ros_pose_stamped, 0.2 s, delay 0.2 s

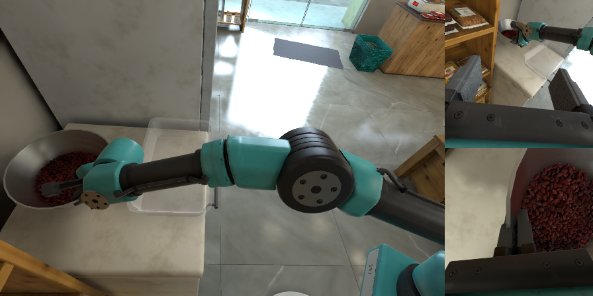R 876 149 103, 50 44 -75, 87 -24 43, 3. L 412 327 383, 93 -32 -16, -31 -95 8, 94. Camera 473 215 656, 29 -59 -76, -84 -54 10
right_pose: {position: {x: 0.8764, y: 0.1485, z: 0.1035}, orientation: {x: -0.703, y: -0.616, z: -0.356, w: 0.004}}
right_gripper: {position: 0.0032}
left_pose: {position: {x: 0.4115, y: 0.3270, z: 0.3826}, orientation: {x: 0.756, y: -0.095, z: 0.633, w: 0.134}}
left_gripper: {position: 0.0940}

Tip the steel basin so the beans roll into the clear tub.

right_pose: {position: {x: 0.8766, y: 0.1478, z: 0.1196}, orientation: {x: -0.697, y: -0.617, z: -0.365, w: -0.008}}
right_gripper: {position: 0.0001}
left_pose: {position: {x: 0.4114, y: 0.3269, z: 0.3827}, orientation: {x: 0.756, y: -0.095, z: 0.633, w: 0.134}}
